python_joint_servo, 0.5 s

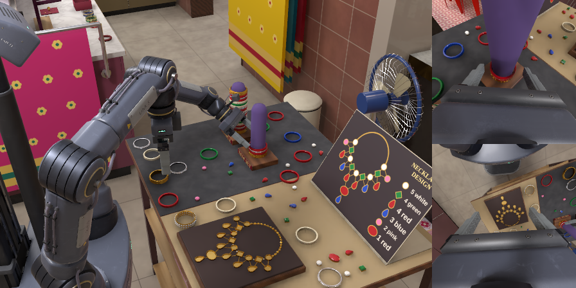R joints -35 18 24 81 -18 99 59, 309 11 402, 0 0 -100, 0 100 0, 110. L joints 46 51 6 59 44 53 74, 618 504 90, 69 -42 -59, -53 -85 0, 87. Torso joints 522. Base. Camera 340 -945 1093, 8 82 -57, 99 -12 -2
right.servo_j([-0.607, 0.319, 0.424, 1.417, -0.310, 1.734, 1.028])
right.gripper.move(0.110)
left.servo_j([0.807, 0.888, 0.098, 1.032, 0.771, 0.922, 1.290])
left.gripper.move(0.087)
torso.move(0.522)
base.move(0.000, 0.000, 0.000)

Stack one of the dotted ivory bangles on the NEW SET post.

right.servo_j([-0.606, 0.320, 0.423, 1.416, -0.311, 1.734, 1.027])
left.servo_j([0.910, 0.679, 0.142, 1.396, 0.768, 0.973, 1.063])
